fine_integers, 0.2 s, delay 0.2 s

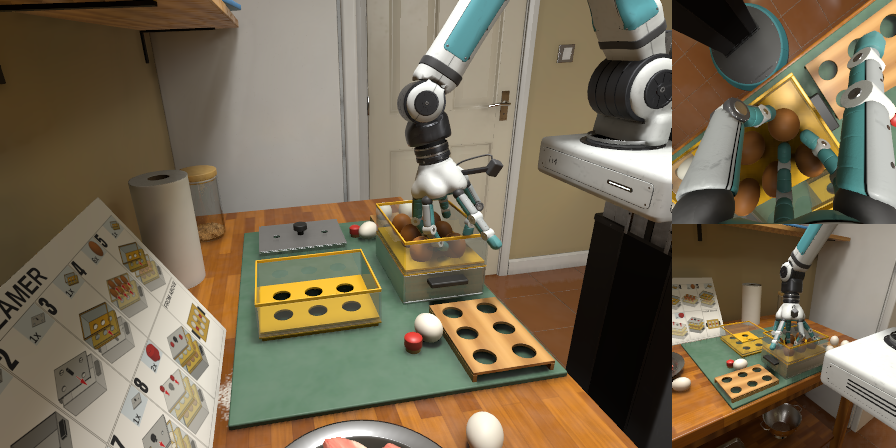R 430 56 117, -23 12 -97, 97 1 -23, 43, tips 0 -29 147, 105 -34 136, 17 24 147, -17 24 146, -105 -34 136. Base. Camera 751 756 459, -14 -91 -38, -99 16 -4
42995,5582,11701,-20449,-20418,1091,4279,0,-2937,14664,10527,-3433,13587,1729,2384,14672,-1694,2398,14628,-10458,-3418,13591,0,0,0

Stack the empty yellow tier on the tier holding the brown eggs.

43332,5368,16226,-20456,-20423,1078,4300,0,-3036,14664,11104,-3572,13151,1728,2401,14668,-1628,2348,14623,-11189,-3628,13059,-20,-26,0
